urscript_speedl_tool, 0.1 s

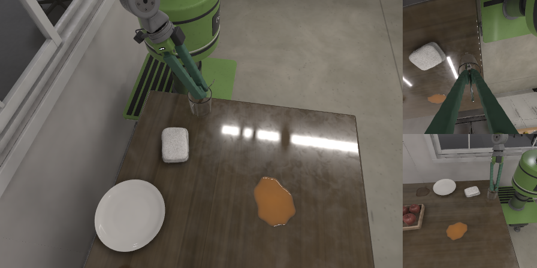R -35 632 521, 38 92 -9, 25 -1 97, 3. Camera 742, -4 87 49, 100 5 0

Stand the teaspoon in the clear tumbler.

speedl(in_tool([0.010, -0.008, 0.033, 0.00, 0.00, 0.00]), a=5)
rq_move(255)
